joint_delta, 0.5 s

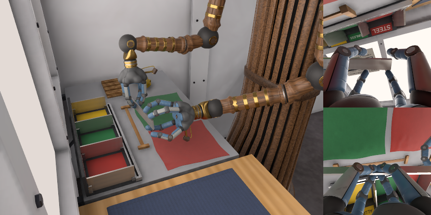R joints 25 5 -20 97 17 -99 -37, 582 -218 103, 5 26 -97, 81 55 19, 6, tips 0 -13 177, 11 -2 178, -1 13 177, -12 2 177. L joints -54 -13 13 82 -118 -36 67, 614 7 152, 98 -18 0, 15 85 -50, 85, tips 0 52 179, 53 0 179, 0 -53 179, -53 -1 179. Torso joints 606. Base. Camera 992 818 794, -39 -74 -54, -88 48 -2

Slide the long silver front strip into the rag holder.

R488505489499480500514494t500522484i467508475m506469477r532491477 L566500384555726390307500t500501500i500500500m500500500r500500500 B500500500
